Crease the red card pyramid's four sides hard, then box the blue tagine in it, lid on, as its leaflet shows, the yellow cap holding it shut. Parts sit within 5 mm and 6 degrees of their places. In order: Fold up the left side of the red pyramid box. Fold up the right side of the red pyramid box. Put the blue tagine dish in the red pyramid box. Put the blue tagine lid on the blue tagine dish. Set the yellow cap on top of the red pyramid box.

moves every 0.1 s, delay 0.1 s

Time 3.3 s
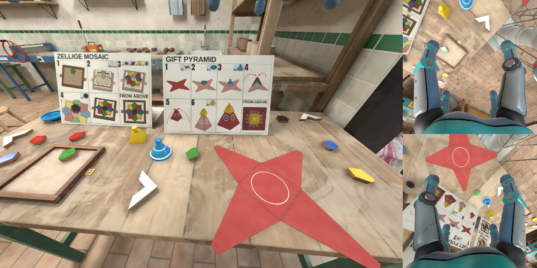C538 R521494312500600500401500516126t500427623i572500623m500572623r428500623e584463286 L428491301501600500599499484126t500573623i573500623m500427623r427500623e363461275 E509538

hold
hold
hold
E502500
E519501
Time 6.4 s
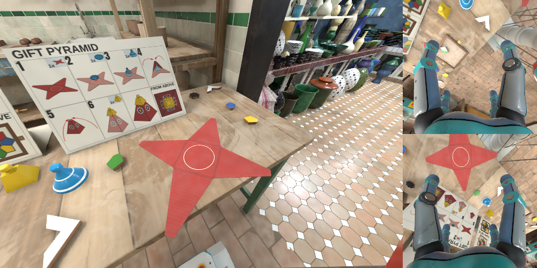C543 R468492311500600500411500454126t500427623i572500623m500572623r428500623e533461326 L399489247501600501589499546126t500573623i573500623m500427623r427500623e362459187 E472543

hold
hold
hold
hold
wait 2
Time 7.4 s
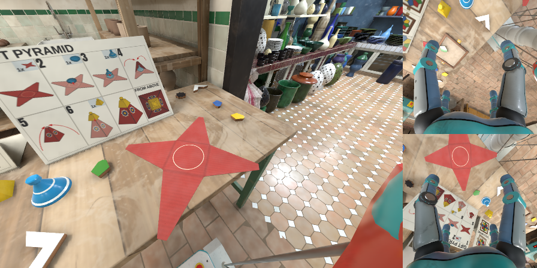C543 R462492309500600500414500449126t500427623i572500623m500572623r428500623e527461328 L398489240501600500586499552126t500573623i573500623m500427623r427500623e366458178 E468543

R501498497 B492501542
L500499498 B490503550
B489504560
R499499500 L500499499 B488505570
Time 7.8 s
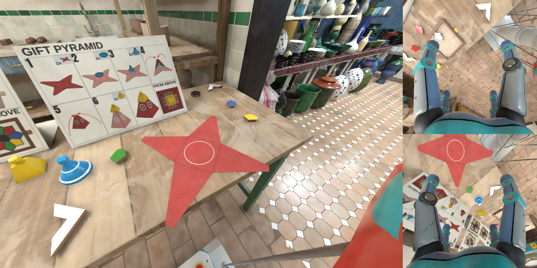C543 R462492309500600500414500449126t500427623i572500623m500572623r428500623e527461329 L398489240501600501586499552126t500573623i573500623m500427623r427500623e366459178 E468543

R499499499 B486506578
B485508584
L500498499 B485510592
B485512598
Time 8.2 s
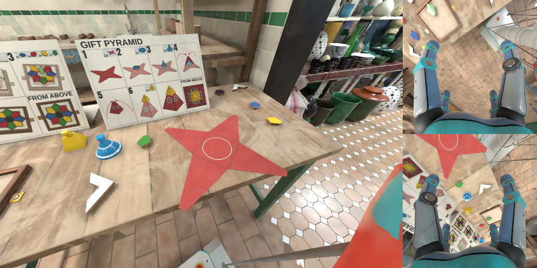C543 R462492309500600500414500449126t500427623i572500623m500572623r428500623e529461329 L398489239501600501586499552126t500573623i573500623m500427623r427500623e364458182 E468543

R499499499 L500499499 B486514602
B486516603
B487518602
B489520598
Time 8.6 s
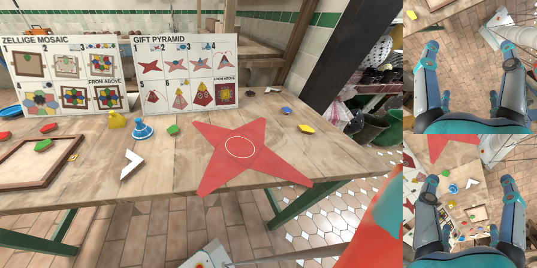C543 R462492308500600500414500449126t500427623i572500623m500572623r428500623e526461329 L398489239501600501586499552126t500573623i573500623m500427623r427500623e366458178 E468543

B491522595
L499499500 B492523587
B493525575
B495527566
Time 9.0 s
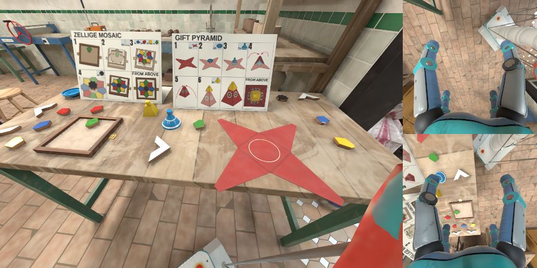C543 R462492308500600500414500449126t500427623i572500623m500572623r428500623e526461329 L397489239501600501586499552126t500573623i573500623m500427623r427500623e366458177 E469543

B496529553
L499500501 B497531535
R502499501 L501499502 B499531526
B499532513
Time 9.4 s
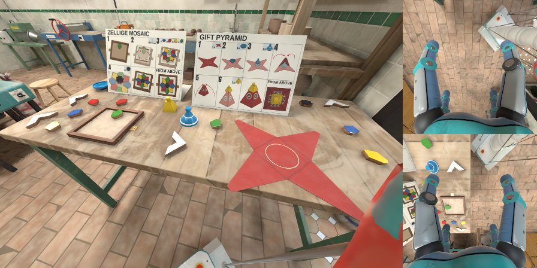C543 R462492308500600500414500449126t500427623i572500623m500572623r428500623e526461328 L397489239501600501586499552126t500573623i573500623m500427623r427500623e365458178 E468543

R500499500 L500499500 B492534492
B480534488
B468531499
B459529499
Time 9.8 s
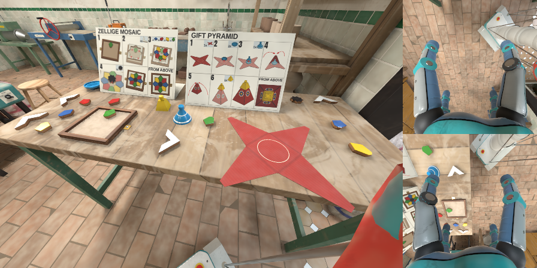C543 R462492309500600500414500449126t500427623i572500623m500572623r428500623e527461327 L398489240501600500586499552126t500573623i573500623m500427623r427500623e366458177 E469543

L501498495 B450527495
R501499500 B443525490
B438524486
B436521484
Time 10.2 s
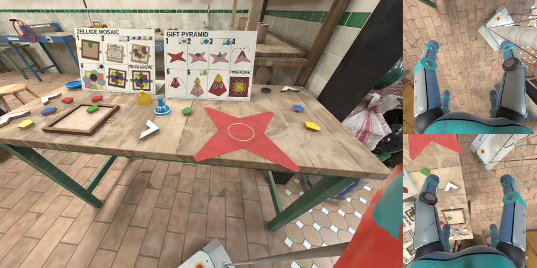C543 R462492309500600500414500449126t500427623i572500623m500572623r428500623e527461328 L398489240501600500586499552126t500573623i573500623m500427623r427500623e366458177 E468543

L501499498 B435519484
B437516486
B441514485
R500499501 B448512489
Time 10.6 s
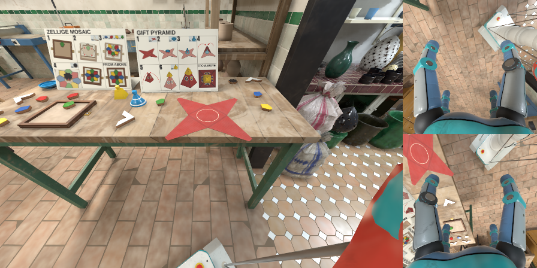C543 R462492309500600500414500449126t500427623i572500623m500572623r428500623e527461329 L398489240500600501586499552126t500573623i573500623m500427623r427500623e365459179 E468543

B456511494
B466509500
B476508505
B489508513
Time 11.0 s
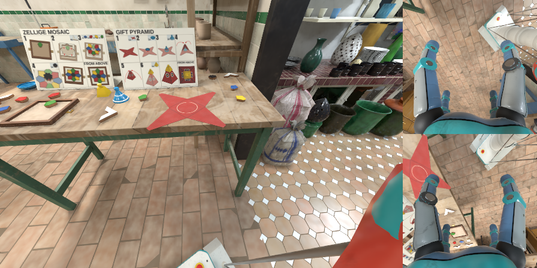C543 R462492309500600500414500449126t500427623i572500623m500572623r428500623e527461329 L398489240500600501586499552126t500573623i573500623m500427623r427500623e365459179 E468543

B502508511
B515508494
B527507467
R500500504 L500499504 B539505440
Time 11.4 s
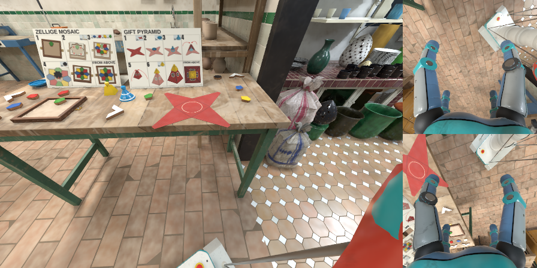C543 R462492309500600500414500449126t500427623i572500623m500572623r428500623e527461328 L398489240500600501586499552126t500573623i573500623m500427623r427500623e366459178 E468543

L500499505 B549503420
R501500502 L500499504499501500500 B556500407
R501499501500501500500 B562497402
B565495407
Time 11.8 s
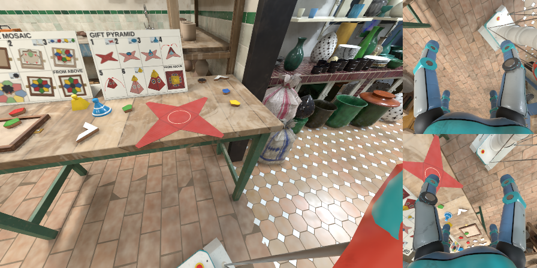C543 R463492309500600500414500449126t500427623i572500623m500572623r428500623e527461329 L398489240501600500586499551126t500573623i573500623m500427623r427500623e365459180 E469543

B565492414
B561490426
B555488445
L502498498 B547487469
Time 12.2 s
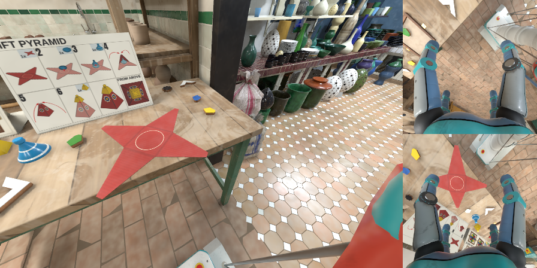C543 R463492309500600500414500449126t500427623i572500623m500572623r428500623e528461329 L398489240501600500586499551126t500573623i573500623m500427623r427500623e366459179 E468543

R500498497500499500500 L501499496 B536486487
L501498494501499501500 B524484499
R502497495 B511483513
L503497496501500500500
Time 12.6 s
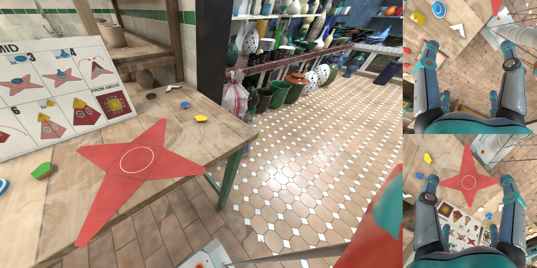C543 R463492309500600500414500449126t500427623i572500623m500572623r428500623e528461328 L398489240500600500586500552126t500573623i573500623m500427623r427500623e366458177 E469543

hold
hold
hold
R500500501
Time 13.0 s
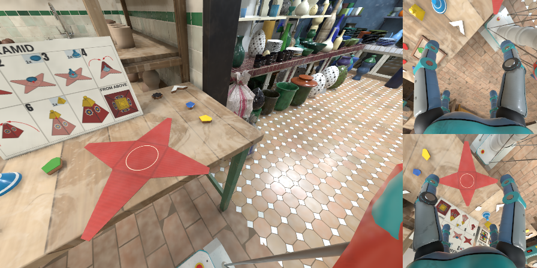C543 R462492309500600500414500449126t500427623i572500623m500572623r428500623e527461329 L398489240500600501586499551126t500573623i573500623m500427623r427500623e366458178 E468543

hold
hold
hold
hold
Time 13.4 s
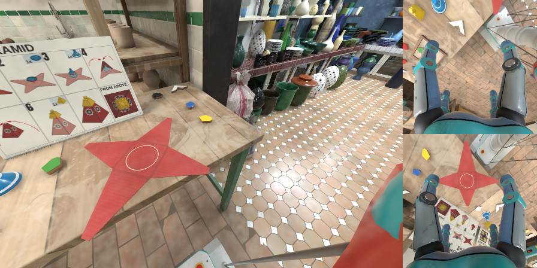C543 R462492309500600500414500449126t500427623i572500623m500572623r428500623e527461329 L398489240500600501586499551126t500573623i573500623m500427623r427500623e365459179 E468543

B500500500 E501501
E516507
E545517
E576529
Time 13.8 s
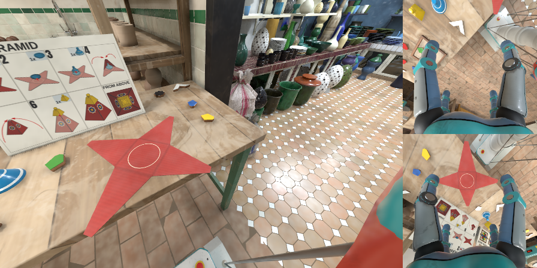C544 R468491311500600500411500455126t500427623i572500623m500572623r428500623e533461327 L399489247500600501589499546126t500573623i573500623m500427623r427500623e362458188 E472544

E597537
E599538
E580531
E548518
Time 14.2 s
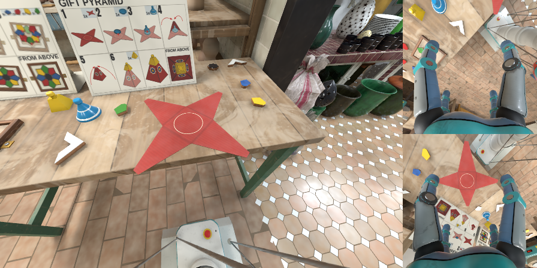C553 R502489318500600500400500493126t500427623i572500623m500572623r428500623e569458307 L413486286501600500600499507126t500573623i573500623m500427623r427500623e357455246 E496553

hold
hold
hold
hold
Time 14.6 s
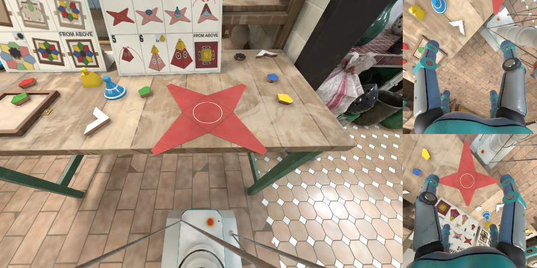C555 R509488318500600500400500501126t500427623i572500623m500572623r428500623e574457302 L417485293501600500600499499126t500573623i573500623m500427623r427500623e358455257 E500555

hold
hold
Rt500499500i501500500m500501500r499500500
Rt500492496i508500496m500508496r492500496
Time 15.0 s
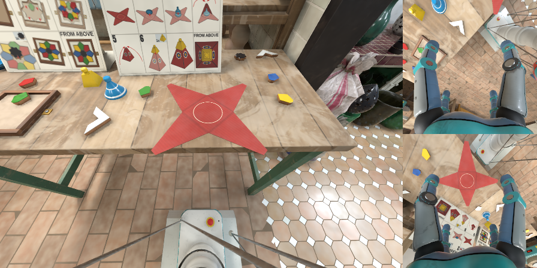C555 R509488318500600500400500501126t500427623i573500623m500573623r427500623e574457302 L418485293501600500600499499126t500573623i573500623m500427623r427500623e358455257 E500555

Rt500481489i519500489m500519489r481500489
Rt500473480i527500480m500527480r473500480
Rt500476480i526500479m500526479r474500479
hold
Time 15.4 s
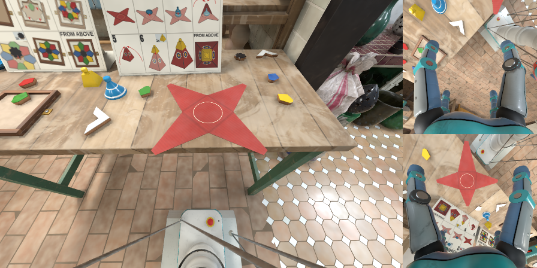C555 R509488318500600500400500501126t500401606i597500608m500597608r403500608e574457302 L418485293501600500600499499126t500573623i573500623m500427623r427500623e358455257 E500555

Rt500494493
hold
Rt500499499
hold
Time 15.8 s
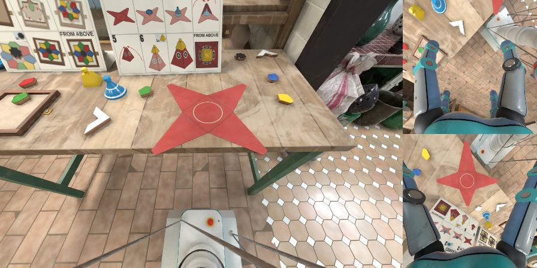C555 R509488318500600500400500501126t500396600i604500600m500604600r396500600e574457302 L418485293501600500600499499126t500573623i573500623m500427623r427500623e358455257 E500555

Li505500498r495500498
Li512500494r488500494
Li516500491r484500491
hold
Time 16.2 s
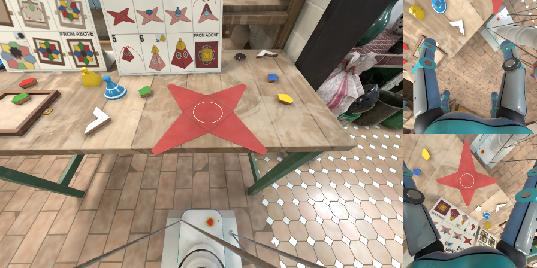C555 R509488318500600500400500501126t500396601i604500600m500604600r396500600e574457302 L418485293501600500600499499126t500573623i582500619m500427623r418500619e358455257 E500555

Li511500492r489500492
Li510500492r490500492
hold
hold
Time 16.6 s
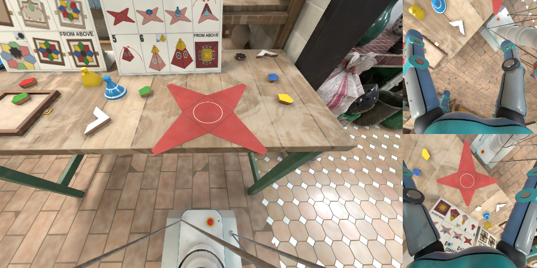C555 R509488318500600500400500501126t500396601i604500600m500604600r396500600e574457302 L418485293501600500600499499126t500573623i594500610m500427623r406500610e358455257 E500555

R499507500500497500500e501500500 L503502499500503500500t500494500m500506500
R499516502500494500500e504497499 L506506499500507500500t500488500m500512500e501498502
R498526504500491500500e505497499 L509510499500512500500t500488500m500512500e502499504
R498533505500488500500e503505500 L511512499500515500500t500490500m500511500e504504508
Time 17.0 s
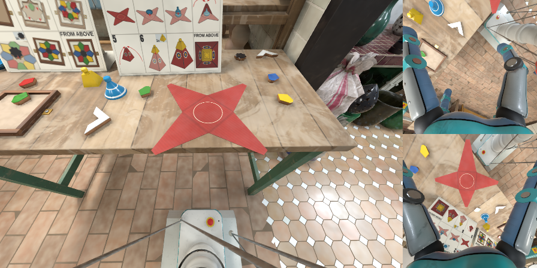C555 R508495319500600500400500493126t500396601i604500600m500604600r396500600e575457301 L420488293501600500599499489111t500562624i596500608m500438624r404500608e359455258 E500555

R497540506500486500500e501517501 L514516500500517500500t500493500m500511500
R496545507500484500500 L514517500500518500500t500495500m500511500e506508512
R496547507500483501500 L515517499500518500500t500495500m500511500e506505511
R497546507501484501500 L514517499500518500500t500495500m500511499e507508512
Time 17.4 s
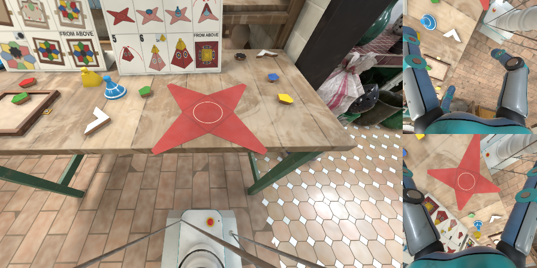C555 R507512322501600499404500472126t500396601i604500600m500604600r396500600e575463302 L425495293500600500594500466093t500555624i596500608m500449623r404500608e360457262 E500555

R497546506501484500500 L513518498500518500500t500493500m500511496e506511511
R497546507500484500500e493529497 L512520498500519500500t500492499m500512492
R496546507500484500500e491530496 L511521497500519500500t500492499m500513489
R497545507501484500500 L511524496500517500500t500492497m500512491
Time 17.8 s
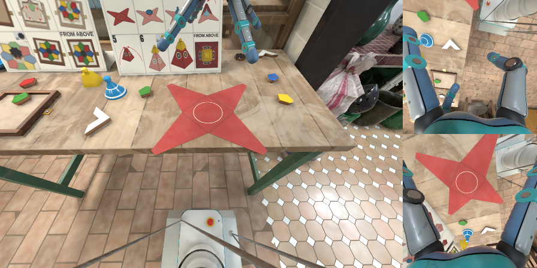C555 R505536326500600499415500447126t500396601i604500600m500604600r396500600e572478300 L432505292500600500578500438067t500545623i596500608m500465616r404500608e364464268 E500555

R497540506501486501500 L511533493500511500500t500492495m500510495
R497535504500488501500 L511544490500505500500t500490492m500504498
R498525503500491500500 L509550488t500488490m500504499
R499516502501494500500 L506551487t500489493m500502500
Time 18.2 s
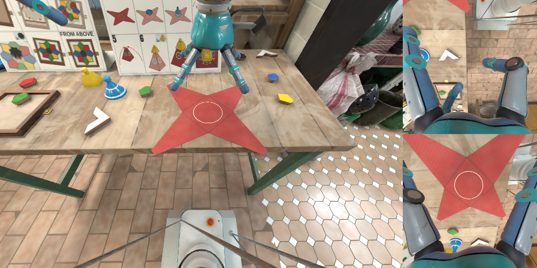C555 R504551328500600499426499433126t500396601i604500600m500604600r396500600e569485299 L436521289500600500571500430048t500535617i596500608m500473611r404500608e366472270 E500555

R499507500501497500500 L504552486t500492496
R500501499 L503551486t500498502i499500501m500507497r501500501
L503548487t500506503i500500501m500501500r500500501
L503542488t500501499e505530488
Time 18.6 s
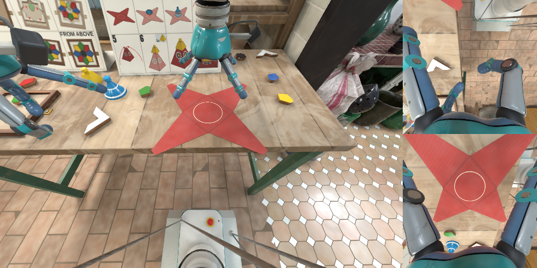C555 R504554329500600500429500430126t500396601i604500600m500604600r396500600e567487298 L438544284500600500572499430036t500527613i596500608m500477610r404500608e367487267 E500555

L503531491t500494497m500501500e504524490
L502520493t500495498m500498501
L500509496i501500499r499500499
L500502498i502500498r498500498
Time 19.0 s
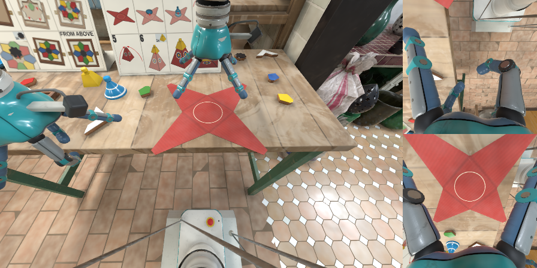C555 R504554329500600500429500430126t500396601i604500600m500604600r396500600e568487298 L439557280501600500572499430035t500525611i595500610m500476611r405500610e368497263 E500555

Lm500499500
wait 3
R500498499
L500497499
hold
R500498499
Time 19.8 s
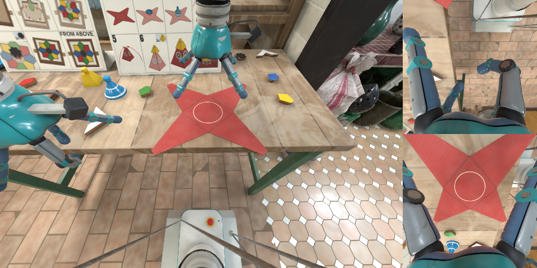C555 R504554329500600500429500430126t500396601i604500600m500604600r396500600e568487298 L439556280501600500572499430036t500525611i595500610m500475611r405500610e368497263 E500555

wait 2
R500506499
R500515499
R500526499
R500533499
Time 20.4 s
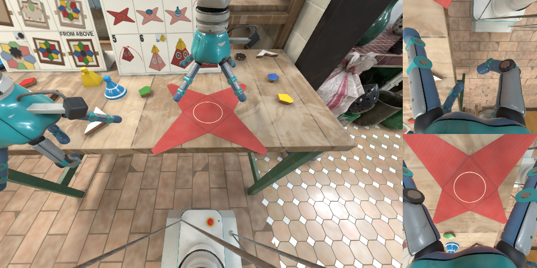C555 R504559329500600500429500430126t500396601i604500600m500604600r396500600e566490297 L439556280501600500572499430036t500525611i595500610m500475611r405500610e368497263 E500555

R500538498
R500538499
R500532499
R500524499
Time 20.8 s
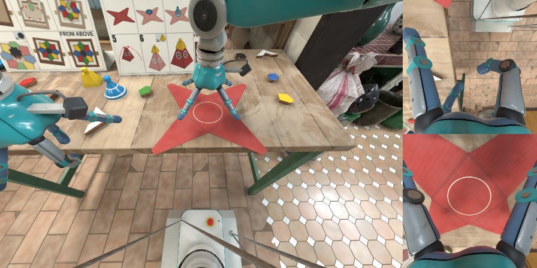C555 R504574329500600500429500430126t500396601i604500600m500604600r396500600e563497294 L439556280501600500572499430036t500525611i595500610m500475611r405500610e368497263 E500555

R500516499
R500511499
R500508499
R500507499
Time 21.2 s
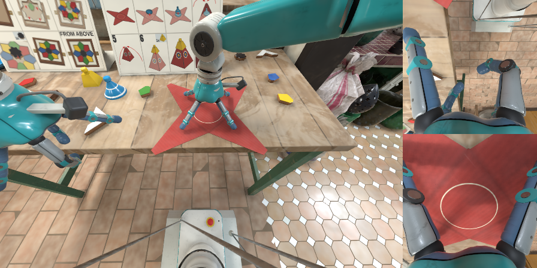C555 R504583329500600500429500430126t500396601i604500600m500604600r396500600e559502291 L439556280501600500572499430036t500525611i595500610m500475611r405500610e368497263 E500555

R500504499
hold
Rt500498497i501500498m500501498r498500498
Rm500502498
R500502498r498500497
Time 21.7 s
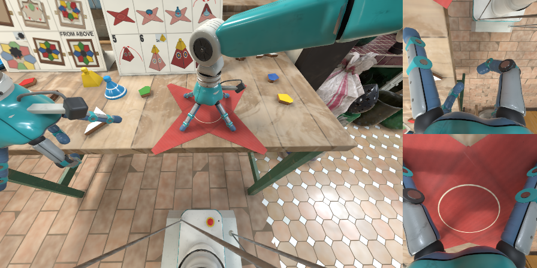C555 R504584329500600501429500430126t500395599i605500599m500604600r396500601e559502291 L439556280501600500572499430036t500525611i595500610m500475611r405500610e368497263 E500555

R498501493i502500498
R496501488500499500500m500502497r498500497
R494501483m500503497
R493501480e502501500
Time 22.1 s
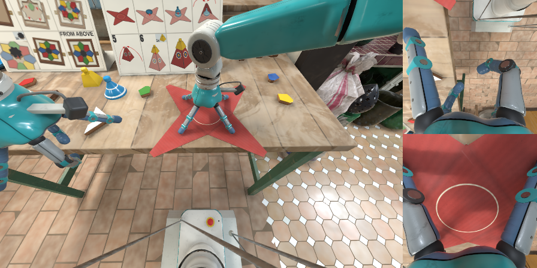C555 R503584325500600500430500429126t500395599i604500600m500604600r396500600e560503291 L439556280501600500572499430036t500525611i595500610m500475611r405500610e368497263 E500555

R494501482i502500497
R496501486500499500500m500503496r497500497
R498501492i503500496m500503496
R499501496
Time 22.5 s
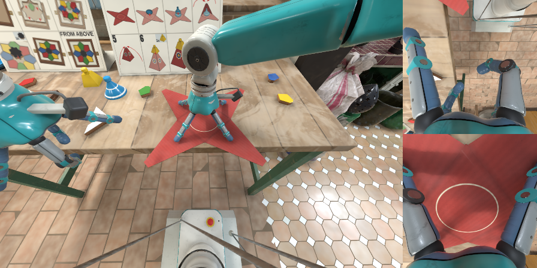C555 R501584319500600500430500428126t500395599i605500600m500604600r396500600e560503291 L439556280501600500572499430036t500525611i595500610m500475611r405500610e368497263 E500555

Rr497500495
hold
R499500497m500503495
R499494498i503500496r497500496
R500486498t500500499
R500478500i502500497m500502498r498500498
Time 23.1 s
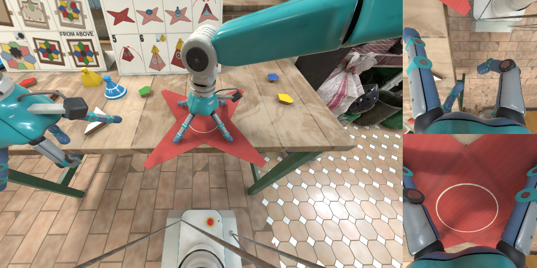C555 R500583319500600500430500428126t500395599i604500600m500605599r395500600e561502292 L439556280501600500572499430036t500525611i595500610m500475611r405500610e368497263 E500555

R501474500t500499499i501500498m500501499r499500498
R500477499i501500499m500501499r499500498
R500484499
R500491500
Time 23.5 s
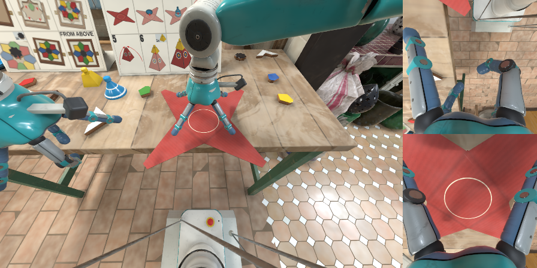C555 R500574319500600500430500428126t500396600i604500601m500603601r397500601e564498294 L439556280501600500572499430036t500525611i595500610m500475611r405500610e368497263 E500555

R500496500
hold
hold
R500497499 L500497499
R500491499e501505494 L500491500e501491502
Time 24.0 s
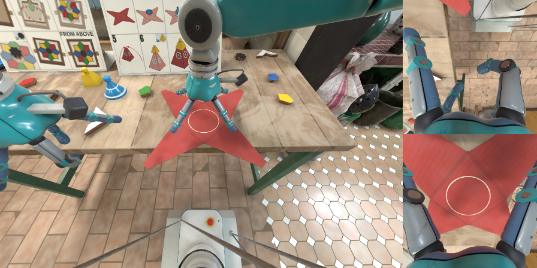C555 R500572319500600500430500428126t500396600i604500600m500604600r398500602e564497294 L439556280501600500572499430036t500525611i595500610m500475611r405500610e368497263 E500555

R500485500e501506489 L500486500e501484503
R501486499e500505489 L500486499e501484502
R501493499e500507491 L500492499e501491501
Re500507494
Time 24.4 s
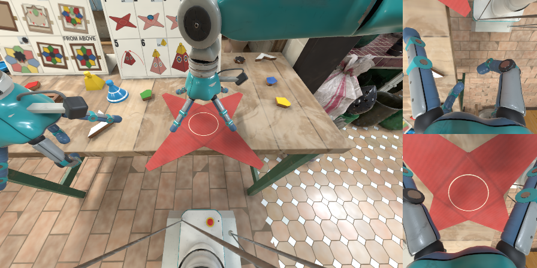C555 R500572319500600500430500428126t500396600i604500600m500604600r398500602e564505290 L439556280501600500572500430036t500525611i595500610m500475611r405500610e368495264 E500555

hold
hold
hold
Rt500500501m500501499r497500497
Rt500506507i499500501m500495506r499500499
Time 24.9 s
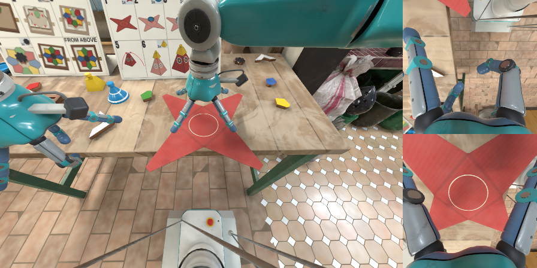C555 R500573319500600500430500428126t500396600i604500600m500604600r398500602e564506289 L439556280501600500572499430036t500525611i595500610m500475611r405500610e368496264 E500555

Rt500516515i496500504m500484515r502500502
Rt500525519i494500507m500474520r506500506
Rt500526517m500473518r506500507
Ri498500502
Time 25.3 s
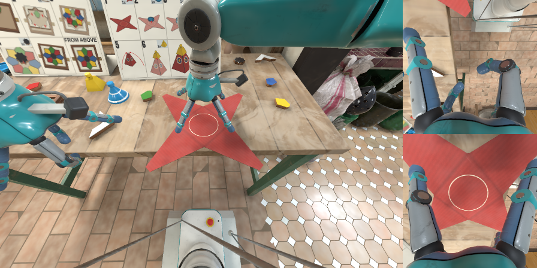C555 R500573319500600500430500428126t500419620i598500607m500582619r401500606e564506289 L439556280501600500572499430036t500525611i595500610m500475611r405500610e368496264 E500555

Ri498500501
Ri499500501
hold
R502498497t500506500m500493500 L501501497500500501500
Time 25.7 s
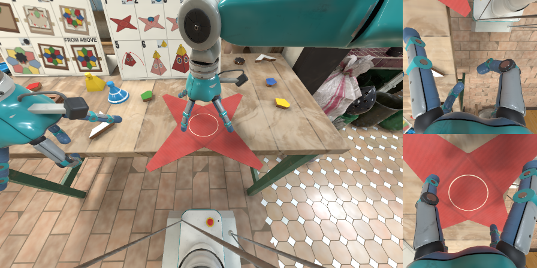C555 R500573319500600500430500428126t500428624i597500608m500573623r405500610e564506289 L439556280501600500572499430036t500525611i595500610m500475611r405500610e368496264 E500555

R509499491499501499500t500512500m500488500 L503508493499500502500
R518500484498501498500m500489500 L507516487498501502500
R527501476497500497500t500509499m500490499 L510524480498501502500
R533501470497500496500t500506499m500489499 L512530475497500503500
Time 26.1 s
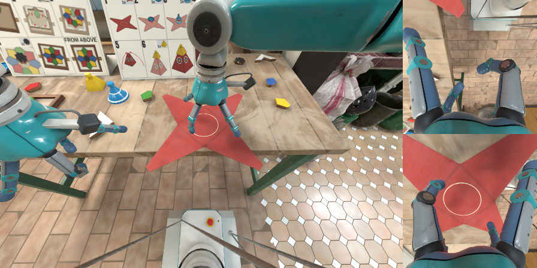C555 R508573312502600497430500429107t500440624i597500608m500560623r405500610e572508288 L442564275498600497571500430036t500525611i595500610m500475611r405500610e372502263 E500555

R537501466496500495500t500505500m500489500 L513533473497500504500
R538501465495500495500t500505500m500488500 L511531475498500503500
R538502465495500495500t500506500m500487498 L505527479499500502500
R535502468496500495500t500508500m500488496 L498523483
